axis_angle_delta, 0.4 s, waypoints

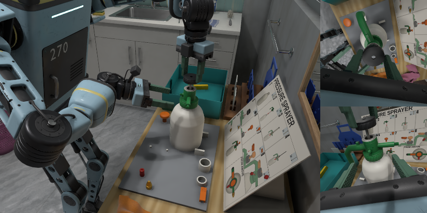R 465 -9 216, 90 36 -26, 38 -93 0, 86. L 535 20 296, -1 0 -100, 86 -51 -1, 51. Base. Camera 640 -708 651, -23 80 -55, 96 29 1

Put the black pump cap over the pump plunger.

right position: 0.0 -0.1 0.0; rotation: -0.63 0.78 0.04 0.3
left position: 0.0 0.0 -1.0; gripper: 3.8
base: 0.0 0.1 0.0
